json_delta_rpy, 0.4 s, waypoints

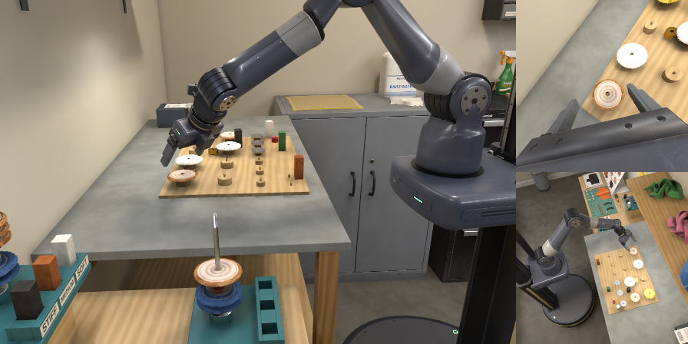R 695 -90 993, 40 -51 -77, -78 -62 0, 92. Base. Camera 653 862 1302, -14 -92 -36, -99 15 -2

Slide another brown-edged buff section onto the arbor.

{"arm": {"position": {"x": 8.0, "y": -22.1, "z": -12.1}, "rotation": {"roll": -0.3, "pitch": -0.3, "yaw": -0.5}}, "base": {"forward": 0.0, "left": -0.1, "turn_left": 0.0}}
